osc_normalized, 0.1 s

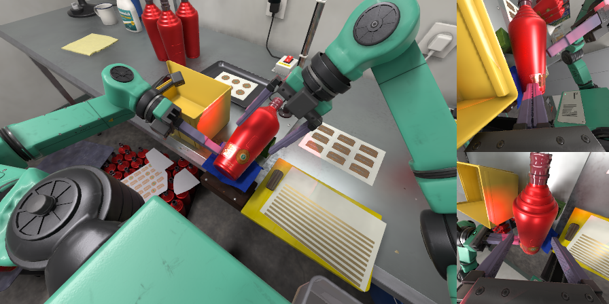R 354 140 126, -29 44 -85, 8 -87 -48, 80. L 290 208 93, 15 -90 -42, -23 -44 87, 1. Camera 111 44 414, 48 34 -81, 58 -81 0

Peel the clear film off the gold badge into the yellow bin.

[-0.011, 0.028, -0.043, -0.025, -0.010, 0.004, -1.00, 0.000, 0.000, 0.000, 0.000, 0.000, 0.000, 1.00]
